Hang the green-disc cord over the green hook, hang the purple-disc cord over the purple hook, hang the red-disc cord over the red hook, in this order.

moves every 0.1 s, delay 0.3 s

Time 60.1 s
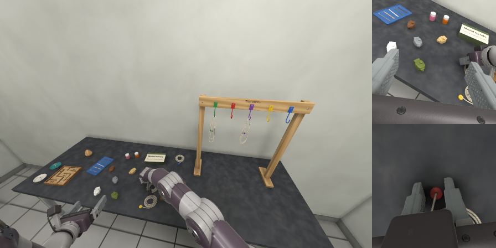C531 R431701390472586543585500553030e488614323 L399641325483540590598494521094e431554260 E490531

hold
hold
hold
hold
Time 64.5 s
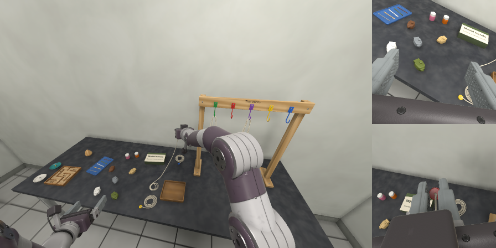C531 R498600410471532590596508527016e535547297 L399642325483540590598494521094e431554260 E490531

R588449447522524496500
R567462452517520496500
R541477468511514497500
R518490486
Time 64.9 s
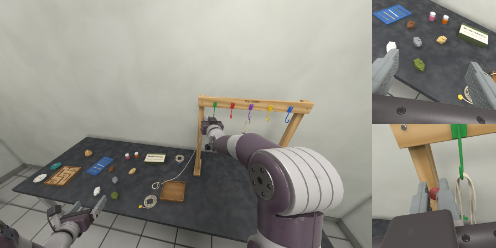C531 R539573394501498600600502499016e543542273 L399641325483540590598494521094e430554261 E490531

R505498497502503500500
hold
R500500500
hold
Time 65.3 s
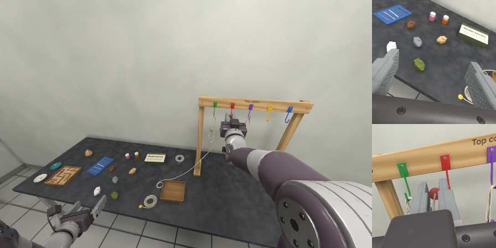C531 R554565383516485597599500484016e543541266 L399641325483540590598494521094e430554261 E490531

hold
hold
hold
hold
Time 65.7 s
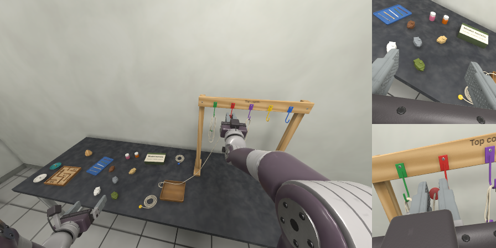C531 R554565383517484597599500483016e543541266 L399641325483540590598494521094e430554261 E490531

hold
hold
hold
hold
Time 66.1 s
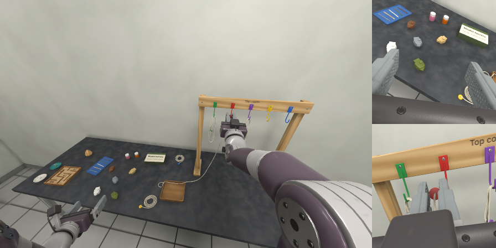C531 R554565383517484597599500483016e543541266 L399641325483540590598494521094e430554261 E490531

hold
hold
hold
hold
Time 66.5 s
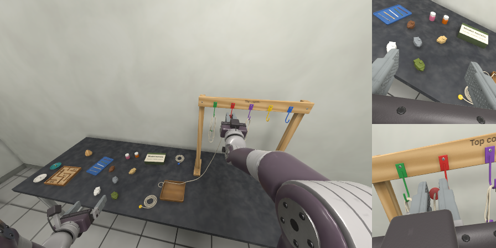C531 R554565383517484597599500483016e543541266 L399641325483540590598494521094e430554261 E490531

hold
hold
hold
hold
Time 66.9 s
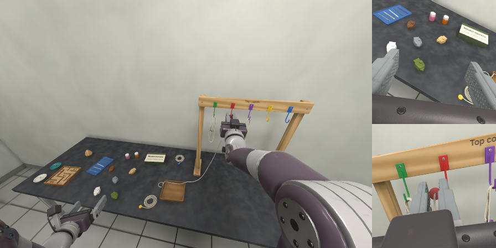C531 R554565383517484597599500483016e543541266 L399641325483540590598494521094e430554261 E490531

hold
hold
hold
hold
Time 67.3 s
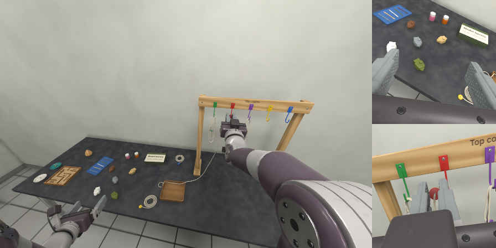C531 R554565383517484597599500483016e543541266 L399641325483540590598494521094e430554261 E490531

hold
hold
R503500511
R505500522
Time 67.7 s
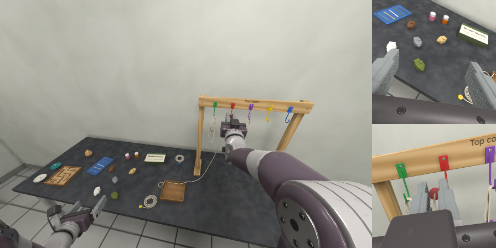C531 R554565383517484597599500483016e543541266 L399641325483540590598494521094e430554261 E490531

R506500530
R508500531
R510500526
R513500519
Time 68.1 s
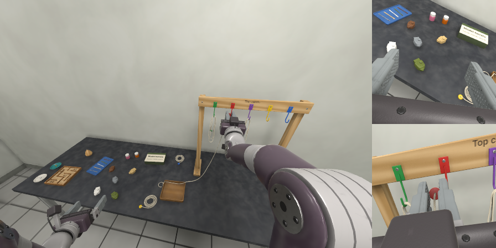C531 R555565390517484597599500483016e543542274 L399641325483540590598494521094e430554261 E490531

R518500507
R523499499
R526499494500500500500
R525501494
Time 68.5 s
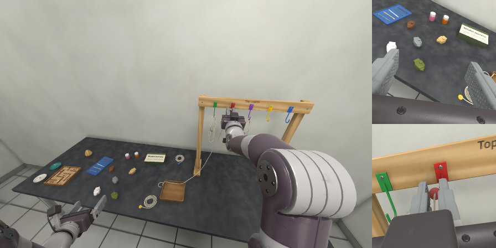C531 R561566399517484597599500483016e545543282 L399641325483540590598494521094e430554260 E490531

R518510496
R510520497
R503528494
R498533490
